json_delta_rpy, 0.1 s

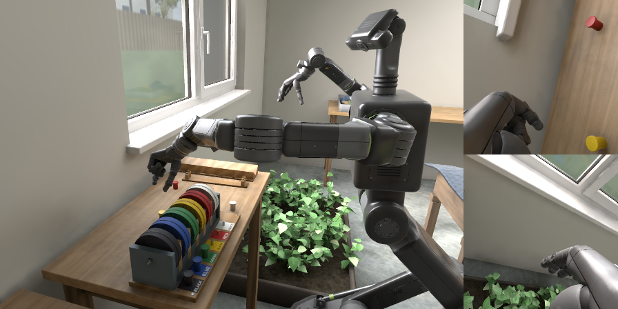R 331 -471 304, -1 0 -100, 91 -42 -1, 96, tips 15 -12 123, 21 106 124, 4 106 125, -13 107 122, -28 104 102. L 649 206 127, 22 39 -89, -86 51 1, 31, tips 15 -15 124, 15 -78 125, 6 -44 74, -10 -40 66, -21 -39 59. Base. Camera 191 988 534, 26 -91 -33, -96 -28 1

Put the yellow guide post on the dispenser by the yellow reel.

{"right": {"position": {"x": 0.2, "y": 0.5, "z": 0.1}}, "left": {"position": {"x": -0.1, "y": 0.2, "z": -14.1}, "rotation": {"roll": 0.0, "pitch": -0.2, "yaw": 0.2}, "grip": 0.33}}
